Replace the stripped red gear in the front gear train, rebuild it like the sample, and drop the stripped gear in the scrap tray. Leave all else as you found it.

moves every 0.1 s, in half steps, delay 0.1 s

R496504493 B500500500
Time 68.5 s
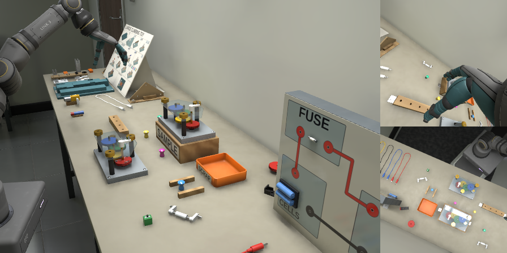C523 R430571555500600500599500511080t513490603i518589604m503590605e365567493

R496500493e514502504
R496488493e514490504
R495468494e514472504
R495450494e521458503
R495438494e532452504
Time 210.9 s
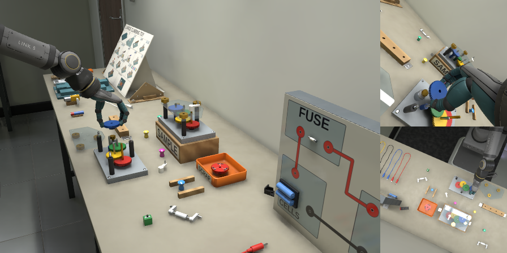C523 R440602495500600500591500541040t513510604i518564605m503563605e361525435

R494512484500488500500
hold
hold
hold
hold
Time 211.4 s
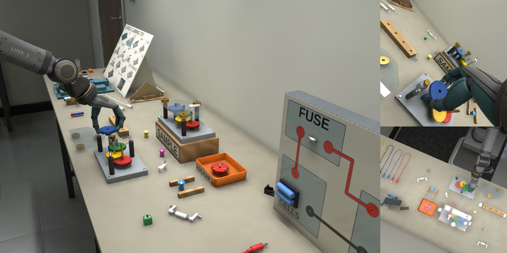C523 R439604491500600500587500550040t513510604i518564605m503563605e360524433

R499504498
R500508500501500502500
R500514500
R500518500
R499532498
R499544498
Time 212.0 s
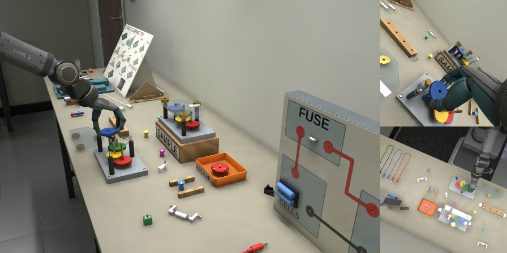C523 R439606491499600500587500550040t513510604i518564605m503563605e361524434

R497546497
R497538497
R499522498
hold
Rt502512499i499492499
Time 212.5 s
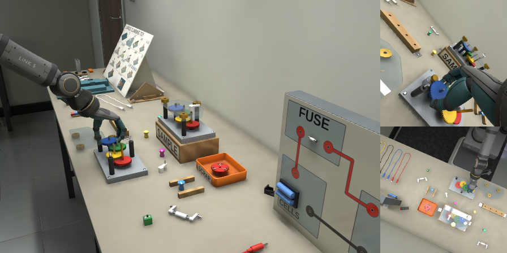C523 R439614491499600500587500550040t513511604i518564605m503563605e364525436

hold
hold
Rt501506500i500496500m500498500
Rt499500500i501500500m501500500
Rt499499500i500501500m500501500
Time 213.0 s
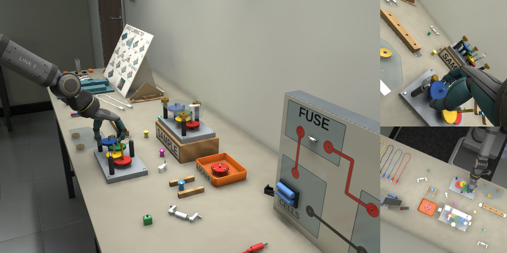C523 R439614491499600500587500550041t513510605i518564605m503563605e364525436

Rt500498500i500502500m500502500
Rt500498500i500502500m500502500
Rt500497500i500503500m500503500
Rt500494500i500508500m500511500
Rt500497500m500512500
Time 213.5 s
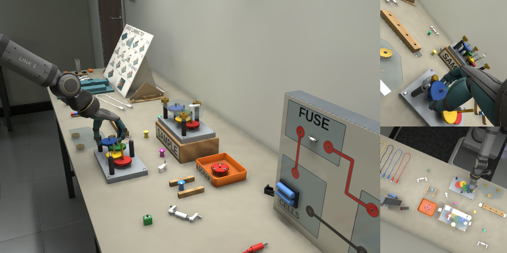C523 R439614491499600500587500550047t513507605i518567605m503566605e364525436

Rm500511500
Rm500503500
R497492497m500499500
R497474497m500497500
R494456505t500494500i500507500m500504500
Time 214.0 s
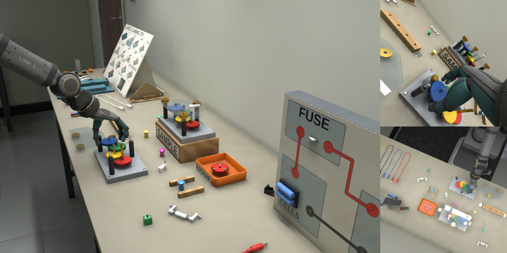C523 R439613491499600500587500550058t513504605i518574605m503576605e364525436

R484446519500502500500t500488500i500512500m500511500
R464454541500504500500t500484498i500516498m500516499
R441474567500506500500t500482494i500517494m500518495
R426496585500506500500t500483492i500516491m500517492
R419516596500506500500t498488493i500511492
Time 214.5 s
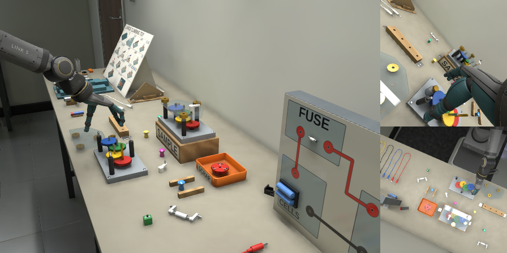C523 R433605499499600500588501548080t513486602i518592603m503593603e360524435

R419532596500506500500t500493495i500508494
R422546594502508499500
R430554581
R444558564502506499500
R463552543
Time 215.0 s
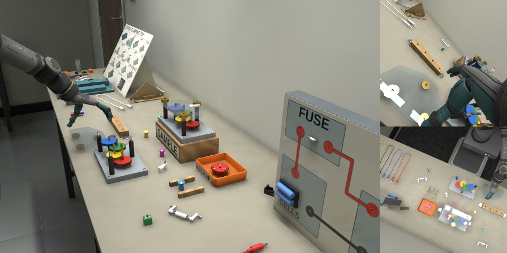C523 R417612518500600500590500543080t513477596i518602596m503602597e361526443

R479542521
R491530508
R496516501
hold
hold
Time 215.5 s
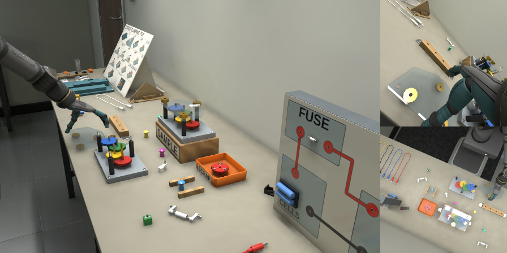C523 R413619523500600500591500542080t513477596i518602596m503602597e363529450

hold
R497514497500502500500
R497528497
R497536497
R499534498t500502502i500498502m500498502
R499528498t500503502i500498501m500499500
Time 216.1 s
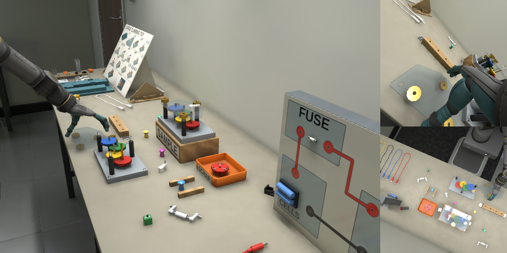C523 R413624523500600500591500542080t513477596i518602596m503602597e364530452

R499522498t500501501i500498501m500498501
Rt500502501i500497501
Rt500505502i500496502m500498501
Rt500500499i500501500m500501500
Rt500502501i500499501m500499501
Rt500505502i500497501m500498501
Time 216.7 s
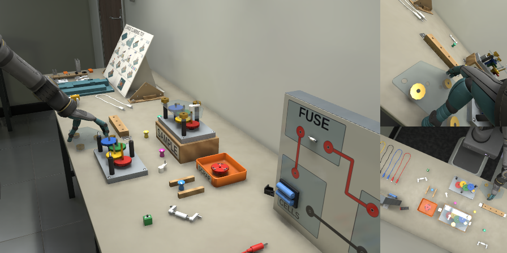C523 R413627523500600500591500542080t513481598i518598599m503600599e364531454

Rt500508503i500494502m500496501
Rt500498500i500499501m500499501
Rt500496499i500504499m500497503
hold
R497502497m500496503
Rt500502501i500496502m500499500
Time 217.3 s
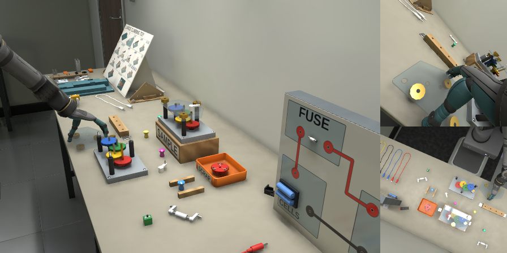C523 R413627523500600500591500542080t513480598i518599599m503596602e364531454

Rt500507503i500493503m500499500
Rt500511504i500491504m500497500
Ri500493503
Rt500509503i500493503
hold
hold
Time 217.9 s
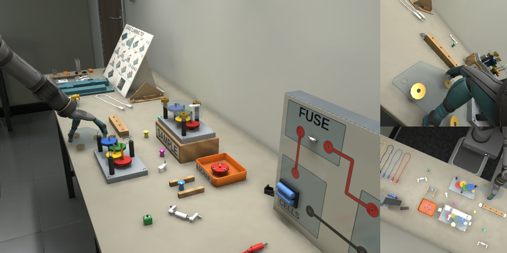C523 R413627523500600500591500542080t512484600i518596601m503594602e364531454

hold
R499500498
hold
R499496498
R500494497
R500486497
R500482497
R499484498
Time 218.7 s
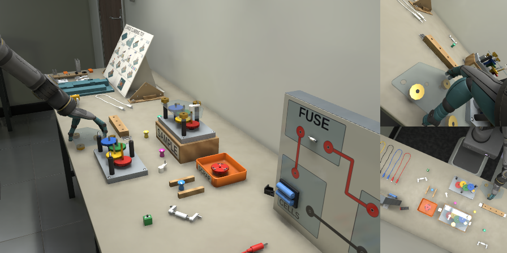C523 R413625523500600500591500542080t512485600i518596601m503594602e364531453

hold
hold
Rt501506502i499492503m500497501
hold
R499496498
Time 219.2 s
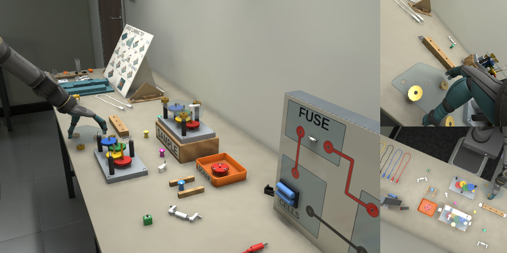C523 R413624523500600500591500542080t513485600i518596601m503594603e364530452

R500478497
R500450494
R510416484
R522392470
R539386450t498507502
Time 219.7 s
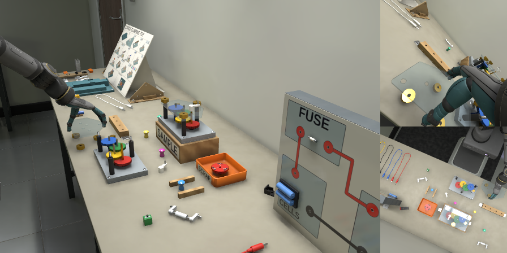C523 R414614522500600500591500542080t514484600i518595601m503593603e362528449

R556394433501500502500
R570414416
R581434404
R587458396
R589478392
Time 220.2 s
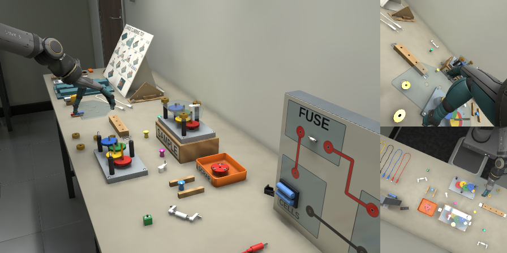C523 R427595507499600501591500541080t512485600i518595601m503593603e357524436

R589508392500498500500
R584532398
R565560420
R544574446502500499500
R520570472
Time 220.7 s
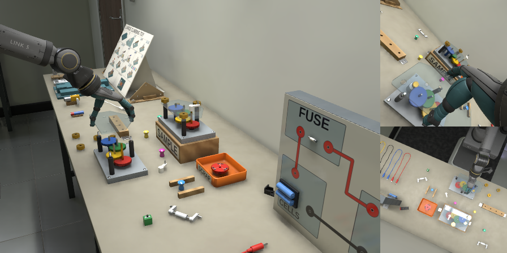C523 R444599487499600501591501542080t512485600i518595601m503593603e359524433

R507550486
R500528494
hold
hold
hold
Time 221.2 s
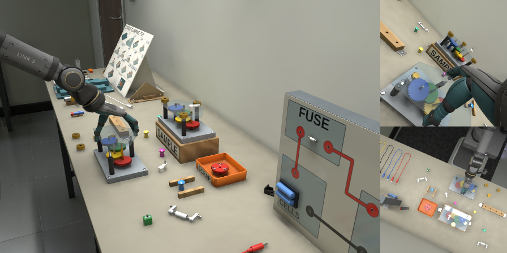C523 R446608484499600502591500542080t512485600i518595601m503593603e363525434

Rt500506502m501497501
hold
R500500497503502503500
R500498497505502506500
R500500497505502506500
R499504498504500505500
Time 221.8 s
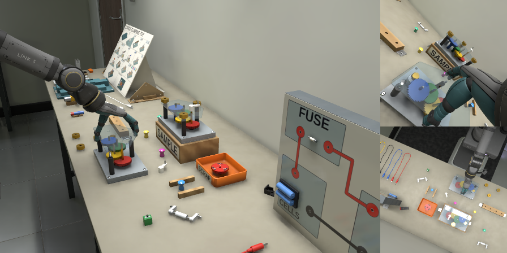C523 R446608484498600503591501541080t512484600i518595601m504593603e363525434

R499510498
R499516498
R499518498
R499520498
R499518498
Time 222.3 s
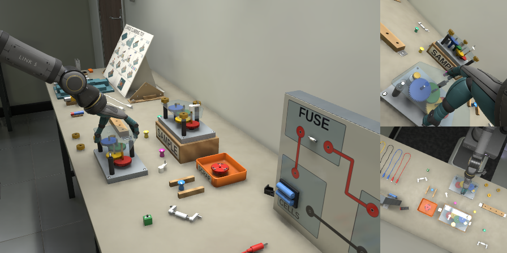C523 R445609485496600504591502541080t512484600i518595601m504593603e365525435

R499518496
R499518496
R500516497
R499512498
hold
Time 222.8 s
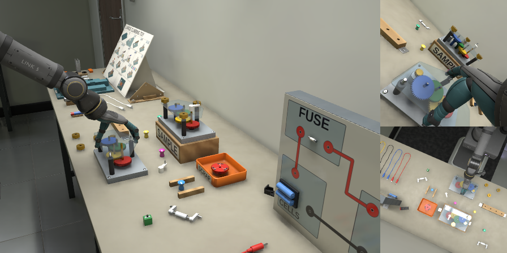C523 R446613485496600504591502541080t512484600i518595601m504593603e366526436

Rt501506501i500493502m499497500
hold
hold
hold
hold
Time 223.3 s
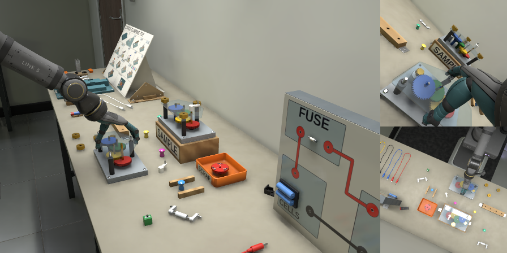C523 R445614485496600504591502541080t513486600i518596600m503593603e366526436

Rt500502501i500496502m500498501
Rt500499500i500500501m500500501
Ri500501499m500501499
Rt500499499i500501499m500502499
Rt500498499i500501498m500502498
Rt501497498i500503498m500503498
Rt501494496i500505496m500506496
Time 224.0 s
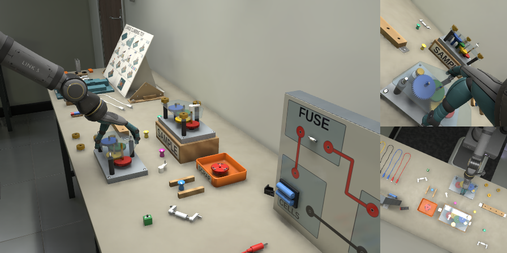C523 R445614485496600504591502541080t513484600i518598599m503596602e366526436

Rt499495497i500503498
hold
Rm501502499
R500492497
R500474497t500499500
